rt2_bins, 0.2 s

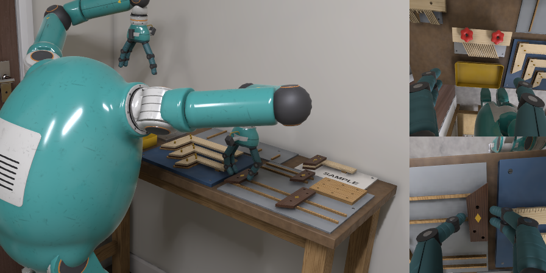R 355 -311 21, -1 0 -100, 3 100 0, 43, tips 0 -30 145, 12 30 146, -12 30 147. L 439 198 237, 0 0 -100, 0 -100 0, 126, tips 0 75 145, 12 -74 147, -12 -74 147. Base. Camera -854 -1062 640, 76 56 -34, 61 -79 5

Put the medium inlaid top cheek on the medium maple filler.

0 128 128 124 128 128 127 167 128 128 128 128 128 128 128 128 128 128 128 128 128 128 128 0 128 128 128 128 128 128 128 128 128 128 128 128
